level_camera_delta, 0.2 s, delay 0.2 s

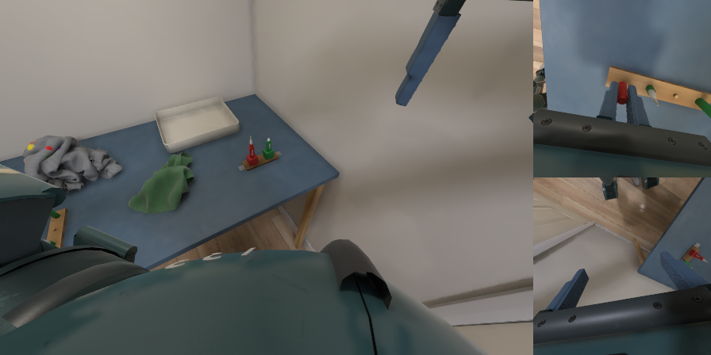R 202 94 176, 0 100 0, -94 0 34, 110. L -566 487 154, -1 100 -1, -53 0 85, 14. Base. Head 20 50. Camera 534, 0 77 64, 100 0 0

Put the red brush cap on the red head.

R500500500 L551436536500485500486 E499500
